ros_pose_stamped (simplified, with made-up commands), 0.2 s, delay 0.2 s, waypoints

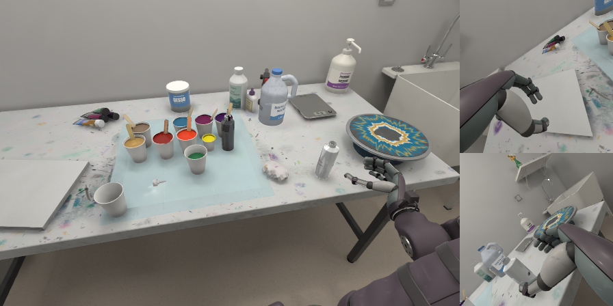R 364 -584 119, 96 21 -17, 23 -97 10, 80, tips 15 -6 140, 21 89 140, 4 89 140, -13 90 136, -27 93 121. L 659 389 207, 0 -1 -100, -100 -4 0, 39, tips 15 -15 139, 24 -69 140, 6 -69 140, -9 -32 71, -22 -32 62. Camera 49 -32 624, 69 -28 -66, -38 -93 0
right_pose: {position: {x: 0.3641, y: -0.5838, z: 0.1189}, orientation: {x: -0.756, y: -0.120, z: -0.643, w: 0.038}}
right_gripper: {position: 0.0800}
right_thumb: {thumb_x: 0.0152, thumb_y: -0.0058, thumb_z: 0.1397}
right_index: {index_x: 0.0215, index_y: 0.0891, index_z: 0.1402}
right_middle: {middle_x: 0.0042, middle_y: 0.0892, middle_z: 0.1405}
right_ring: {ring_x: -0.0126, ring_y: 0.0901, ring_z: 0.1362}
right_little: {little_x: -0.0273, little_y: 0.0930, little_z: 0.1207}
left_pose: {position: {x: 0.6591, y: 0.3888, z: 0.2070}, orientation: {x: 0.720, y: -0.694, z: 0.001, w: 0.003}}
left_gripper: {position: 0.0390}
left_thumb: {thumb_x: 0.0153, thumb_y: -0.0148, thumb_z: 0.1394}
left_index: {index_x: 0.0238, index_y: -0.0689, index_z: 0.1401}
left_middle: {middle_x: 0.0062, middle_y: -0.0686, middle_z: 0.1401}
left_ring: {ring_x: -0.0089, ring_y: -0.0317, ring_z: 0.0705}
left_little: {little_x: -0.0223, little_y: -0.0318, little_z: 0.0625}

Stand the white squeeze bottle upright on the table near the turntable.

finished: true
